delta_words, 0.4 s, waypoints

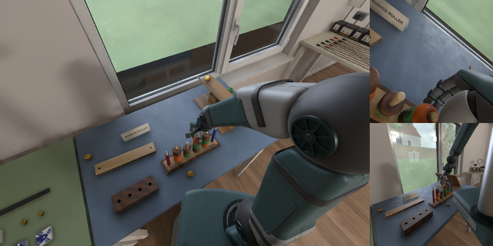R 57 625 356, 9 96 -26, -31 28 91, 34, tips 14 22 124, 24 70 125, 6 71 125. Base. Camera 1530, 0 81 58, 100 0 0

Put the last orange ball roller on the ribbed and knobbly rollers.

R down 5 tipaway 0 close 14t502519496i499492498m500491497 B500500500
